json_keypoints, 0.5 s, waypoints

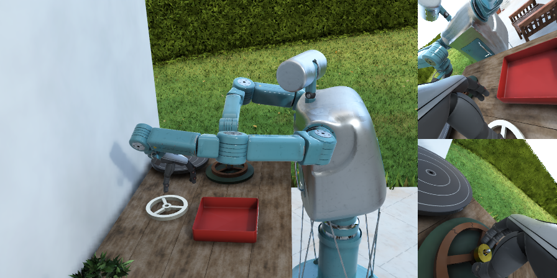R 450 -15 50, 0 0 -100, 6 -100 0, 38, tips 15 20 124, 23 73 126, 7 74 125. L 571 314 126, 0 0 -100, 72 70 0, 88, tips 15 5 125, 24 -98 125, 7 -99 125. Base. Camera 208 1507 800, 19 -90 -38, -98 -18 -6
{"right": {"points": [450.1, -14.9, 169.9, 447.9, 14.1, 49.9, 451.5, -43.9, 49.9], "thumb": [15.0, 20.1, 124.5], "index": [23.5, 73.1, 125.5], "middle": [6.7, 73.5, 125.3]}, "left": {"points": [570.8, 313.7, 246.5, 609.6, 351.4, 126.5, 532.1, 275.8, 126.5], "thumb": [14.6, 4.8, 124.6], "index": [23.8, -98.3, 125.0], "middle": [6.6, -98.6, 125.1]}, "base": [0.0, 0.0, 0.000]}

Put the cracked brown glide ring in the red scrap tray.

{"right": {"points": [449.5, -15.3, 169.8, 474.8, 0.1, 49.9, 425.4, -31.2, 49.7], "thumb": [14.9, 19.5, 124.3], "index": [23.4, 73.0, 125.6], "middle": [6.7, 73.6, 125.3]}, "left": {"points": [570.5, 313.5, 246.7, 609.0, 350.9, 126.7, 532.0, 275.9, 126.7], "thumb": [14.8, 4.4, 123.8], "index": [23.7, -98.5, 125.0], "middle": [6.5, -98.2, 124.8]}, "base": [-0.2, 0.8, 0.000]}
